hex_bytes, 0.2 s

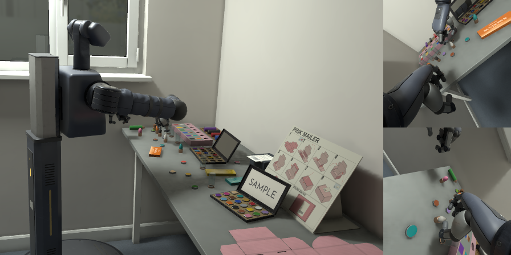R -116 592 2240, 19 96 18, -60 -3 80, 19, tips 17 23 107, 17 71 108, 6 43 74, -9 40 66, -22 39 59. L -362 579 2271, 2 100 5, -97 3 -25, 22, tips 16 -21 106, 17 -72 108, 6 -43 74, -9 -40 66, -21 -39 59. Base. Camera 659, 2 24 97, 100 -6 0

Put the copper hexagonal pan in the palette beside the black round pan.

8A59B78C379B7A46B2CCC800800800800800800800800800800800800800800800800800800800800800C63800800800800800800800800800800800800800800800800800800
